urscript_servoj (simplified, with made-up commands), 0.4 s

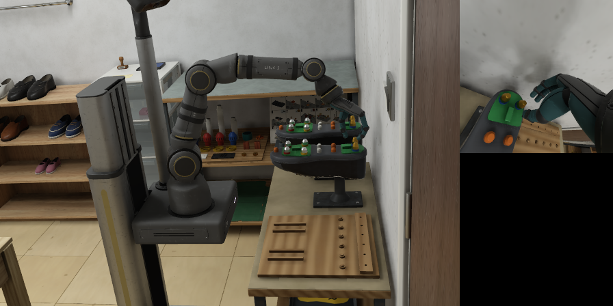R joints -16 12 -13 85 -15 50 30, 560 11 222, -1 0 -100, 94 -33 -1, 28, tips 14 18 105, 20 58 105, 5 58 105. Torso joints 405. Base. Camera 515 -1448 790, -20 90 -38, 98 17 -11
servoj([-0.2725, 0.2083, -0.2205, 1.4892, -0.2598, 0.8703, 0.5169])
rq_move(168)
set_thumb([0.014, 0.018, 0.105])
set_index([0.020, 0.058, 0.105])
set_middle([0.005, 0.058, 0.105])
set_torso([0.405])
set_base([0.000, 0.000, 0.0000])

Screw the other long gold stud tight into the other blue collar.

servoj([-0.1501, -0.0523, -0.2732, 1.6683, -0.0776, 0.8829, 0.1002])
rq_move(66)
set_thumb([0.012, 0.002, 0.104])
set_index([0.020, 0.076, 0.105])
set_middle([0.005, 0.076, 0.105])
set_base([0.000, 0.000, -0.0003])
